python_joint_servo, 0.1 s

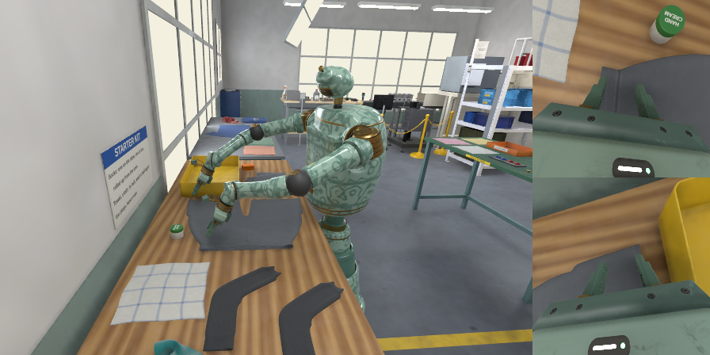R joints 78 36 -99 60 73 -51 67, 667 -338 883, 52 -10 -85, -21 -98 -1, 50. L joints 74 13 -94 61 68 -60 65, 636 69 872, 48 -11 -87, -22 -98 0, 50. Torso joints 378. Base. Camera 723 1132 1518, -28 -89 -36, -96 29 2
right.servo_j([1.361, 0.636, -1.723, 1.052, 1.275, -0.884, 1.172])
right.gripper.move(0.050)
left.servo_j([1.293, 0.233, -1.638, 1.072, 1.195, -1.046, 1.143])
left.gripper.move(0.050)
torso.move(0.378)
base.move(0.000, 0.000, 0.000)

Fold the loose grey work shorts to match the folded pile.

right.servo_j([1.303, 0.541, -1.701, 0.847, 1.307, -0.790, 1.034])
left.servo_j([1.255, 0.148, -1.627, 0.883, 1.197, -0.954, 1.023])
